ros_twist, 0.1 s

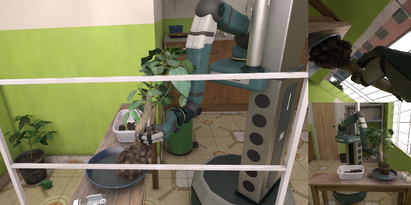R 74 642 145, 58 82 -5, -82 58 -1, 21, tips 15 28 124, 24 65 125, 7 64 125. Camera -433 998 509, 71 -60 -38, -66 -75 -4

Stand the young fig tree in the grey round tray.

twist: {linear: {x: 0.000, y: 0.000, z: 0.000}, angular: {x: 0.00, y: 0.00, z: 0.00}}
gripper: {position: 0.007}
thumb: {thumb_x: -0.019, thumb_y: -0.120, thumb_z: 0.045}
index: {index_x: 0.009, index_y: 0.055, index_z: 0.020}
middle: {middle_x: 0.005, middle_y: 0.059, middle_z: 0.029}
